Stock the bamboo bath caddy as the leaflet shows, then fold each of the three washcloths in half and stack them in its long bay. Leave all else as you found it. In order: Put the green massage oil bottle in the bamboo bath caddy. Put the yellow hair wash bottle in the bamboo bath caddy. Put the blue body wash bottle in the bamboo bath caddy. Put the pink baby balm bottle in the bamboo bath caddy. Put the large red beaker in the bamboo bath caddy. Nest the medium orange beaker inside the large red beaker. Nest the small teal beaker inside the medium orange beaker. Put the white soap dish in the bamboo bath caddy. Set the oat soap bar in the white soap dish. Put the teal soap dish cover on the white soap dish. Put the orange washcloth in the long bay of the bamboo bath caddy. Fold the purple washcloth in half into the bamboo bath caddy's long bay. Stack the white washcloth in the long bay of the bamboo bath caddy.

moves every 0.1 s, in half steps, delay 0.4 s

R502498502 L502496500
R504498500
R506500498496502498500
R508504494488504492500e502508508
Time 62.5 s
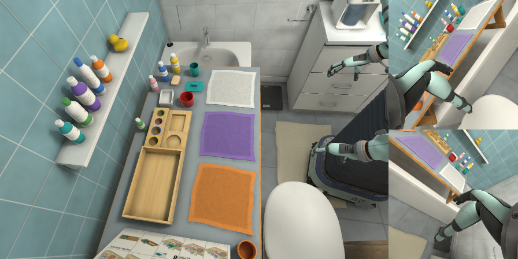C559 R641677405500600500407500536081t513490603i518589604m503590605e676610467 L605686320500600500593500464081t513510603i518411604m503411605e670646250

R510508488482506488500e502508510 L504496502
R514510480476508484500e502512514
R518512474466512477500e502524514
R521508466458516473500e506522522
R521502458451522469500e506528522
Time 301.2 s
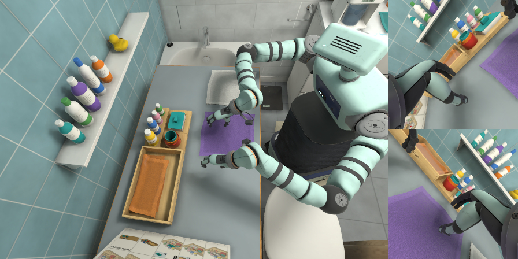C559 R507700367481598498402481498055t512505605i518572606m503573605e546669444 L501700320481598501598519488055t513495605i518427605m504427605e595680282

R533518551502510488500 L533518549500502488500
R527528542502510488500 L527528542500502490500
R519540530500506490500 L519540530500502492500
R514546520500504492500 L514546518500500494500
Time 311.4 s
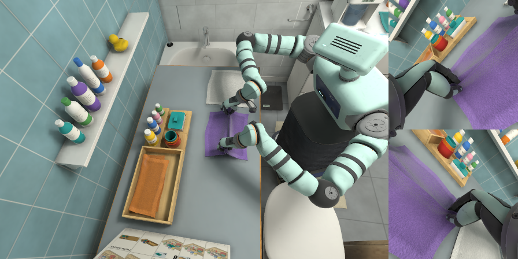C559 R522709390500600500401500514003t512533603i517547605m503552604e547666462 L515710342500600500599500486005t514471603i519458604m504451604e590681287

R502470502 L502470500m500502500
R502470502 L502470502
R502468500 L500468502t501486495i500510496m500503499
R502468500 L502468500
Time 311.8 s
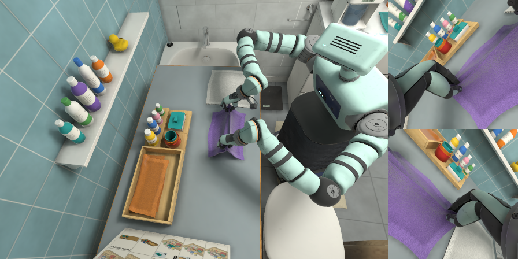C559 R522703390500600500401500514003t512533603i517547605m503552604e547662462 L515703342500600500599500486004t513472604i517458605m503452604e590677287

R504468502 L502470500
R502470502 L502468502t501485495
R502470502 L502468502
R502468502e500498496 L502468502
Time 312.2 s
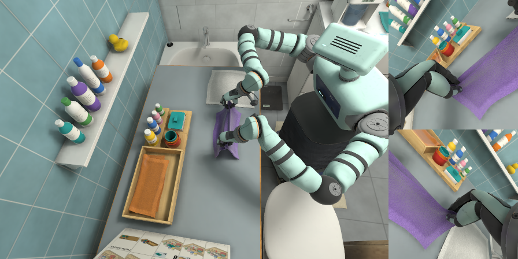C559 R522698390500600500401500514003t512533603i517547605m503552604e548658461 L515698342500600500599500486004t513472604i517458605m503452604e589674288

R502470500 L502470500
R502472500 L502472500m500502500
R502478500 L502478500
R502486502 L502486502498500500500i499510496
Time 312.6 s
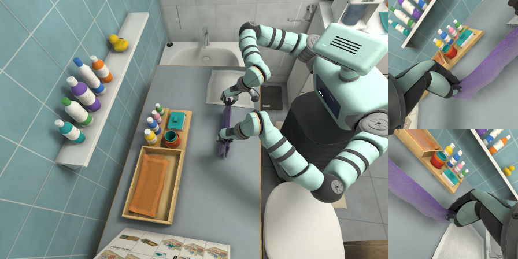C559 R522691390500600500401500514003t512533603i517547605m503552604e549654461 L515691342500600500599500486003t513472604i517459605m503453604e589670289

R502492502 L502492502
Lm501502499
Lt502484495i500511495
hold
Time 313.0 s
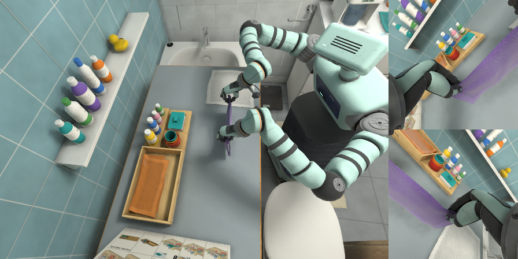C559 R522686390500600500401500514003t512533603i517547605m503552604e550652461 L515686342500600500599500486003t513472604i517459605m503454604e589667290

Lt502484495
hold
hold
hold
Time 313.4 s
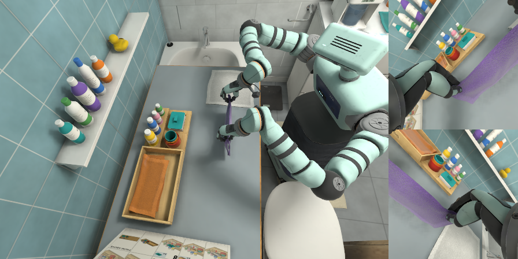C559 R522685390500600500401500514003t512533603i517547605m503552604e550651461 L515686343500600499599500486003t512472604i515459605m504454604e588666290

hold
hold
hold
hold
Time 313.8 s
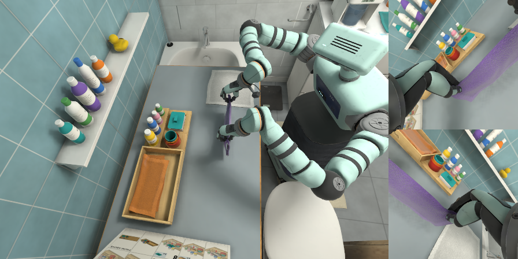C559 R522685390500600500401500514003t512533603i517547605m503552604e550651461 L515686342500600499599500486003t512471604i514458605m504454604e588666290

hold
hold
hold
hold
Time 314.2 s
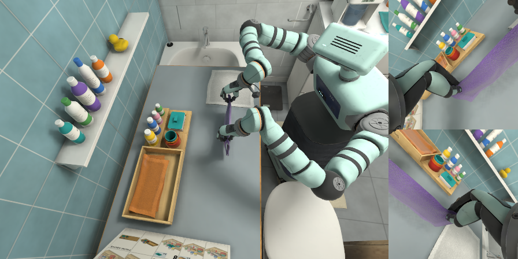C559 R522685390500600500401500514003t512533603i517547605m503552604e550651461 L515686342500600499599500486003t512471604i514458605m504454604e588666290

hold
hold
hold
hold
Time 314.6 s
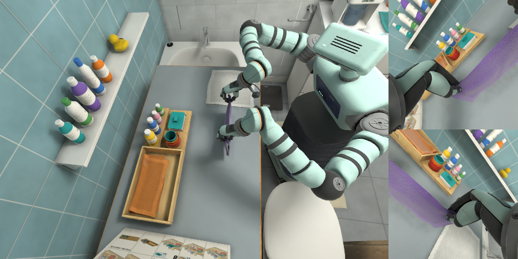C559 R522685390500600500401500514003t512533603i517547605m503552604e550651461 L515686342500600499599500486003t512471604i514458605m504454604e588666290

hold
hold
hold
R504496496500498500500 L502496494
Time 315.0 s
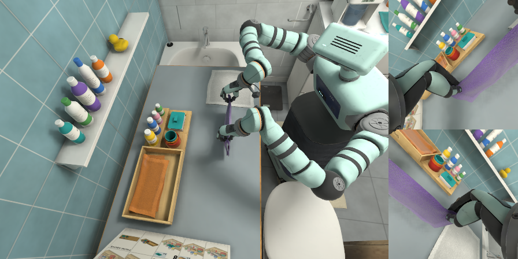C559 R522685390500600500401500514003t512533603i517547605m503552604e550651461 L515686342500600499599500486003t512471604i514458605m504454604e588666290

R502496488500496502500 L502496486500500502500
R502496476500496506500 L502496476502500506500
R503498466500496508500 L503496466502500508500
R501496460500494510500 L501496458500498510500
R501496458500492510500 L501496458500498510500
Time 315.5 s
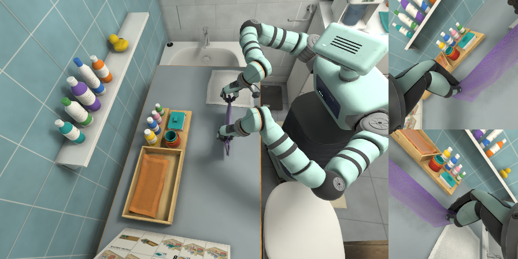C559 R522685389500600500401500514003t512533603i517547605m503552604e550651460 L515686342500600499599500486003t512471604i514458605m504454604e588666290

R503496460500492510500 L501498460502500510500
R503496460500494510500m500497499 L501496460502500510500
R501496460498494510500 L501496458500498510500
R501498462498494510500 L501496460500498510500
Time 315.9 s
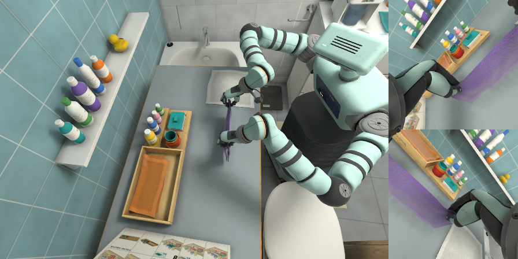C559 R521685382495600500401495510003t512533603i517547605m503552604e549652454 L515685335495600500599505487003t512471604i514458605m504454604e592668285

R501498462500492510500i500489496e497524464 L501496460502498510500
R503496460500492510500 L501496460502500508500
R503496460498494510500 L501496460500500510500
R501498462498494510500 L501496460500498510500m500503499
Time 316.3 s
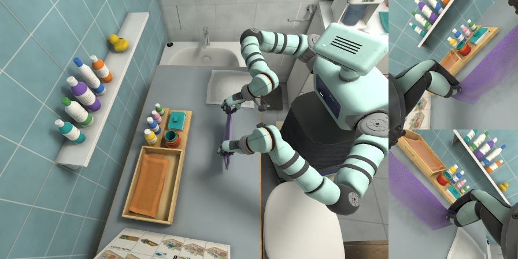C559 R521685373488599500401488505003t513534603i517547605m503551604e549653447 L514685326487599501598513487003t512471604i514458605m504454604e598671280

R501498462500492510500 L501496460502498510500
R501496462500492510500t501509497 L499496460502498510500
R501496462498494510500 L501498460500498510500
R501498462498494512500 L501496460500498510500
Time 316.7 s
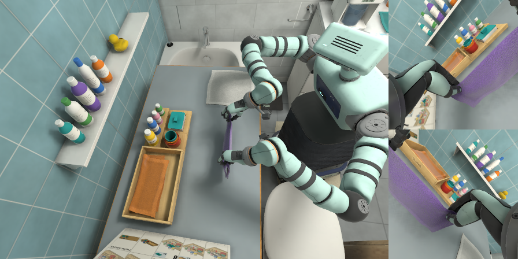C559 R520685364481598499402481500003t513533603i517547605m503551604e549656439 L513685316480598502597520488003t512471604i514458605m504453604e603673275

R503498462500492512500 L501496460500500510500
R503496462500492510500 L501496460500500510500
R501496462498494510500 L501496462502498508500
R501496462498494510500 L501496462502498508500
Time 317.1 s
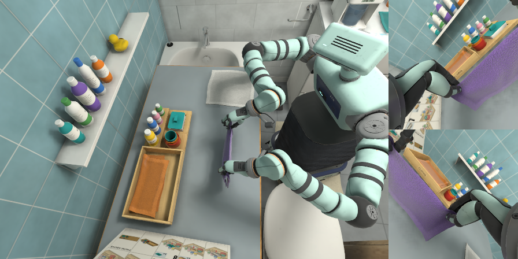C559 R520685354474597498404474495003t513534603i517547605m503551604e550658431 L513685307473596503596527490003t512471604i514458605m504454604e609675272

R501496464500492510500 L501496462500498510500
R501498466500494510500 L501496464500498510500
R502498476498496508500 L500496474
R502496486498496504500 L500496486500500504500
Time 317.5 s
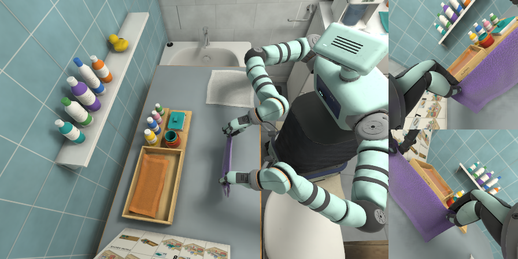C559 R519685345467594496406466490003t513534603i517548605m503551604e552660424 L512685298466594504594534490003t512471604i514458605m504454604e614677269

L500496496
R502496502
hold
hold
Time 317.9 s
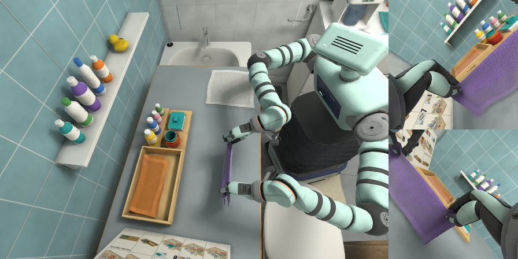C559 R519685337461592495409460487003t513534603i517548606m503551604e554661418 L512685290461592504592539492003t512471604i514458605m504453604e617678267

hold
hold
R502496506 L502496504
hold
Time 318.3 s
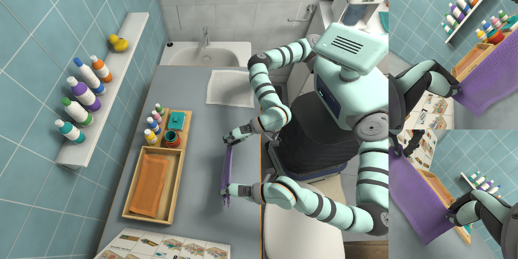C559 R519685336461592494409460486003t513534603i517548606m503551604e555661418 L511685289460591504591540491003t512471604i514458605m504453604e618678267

hold
hold
hold
B504500500
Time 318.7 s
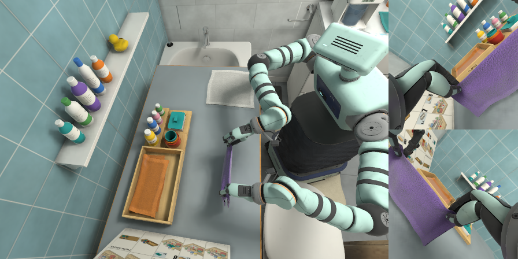C559 R519685336460592494409460486003t513534603i517548606m503551604e554661418 L511685289460591504591540491003t512471604i514458605m504453604e618678267

B514500500
B526499500
B537499500
B545499500
B549499499
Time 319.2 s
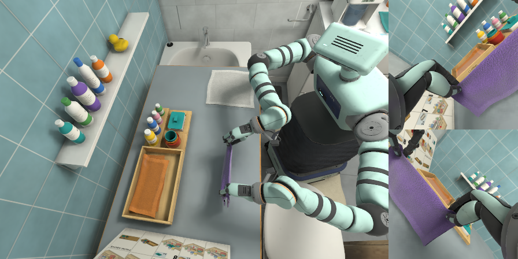C559 R518685336460592494410460486003t513534603i517548606m503551604e554661418 L511685289460591504591541491003t512471604i514458605m504453605e617678267

B550499499
B548499500
B543499500
B535500500
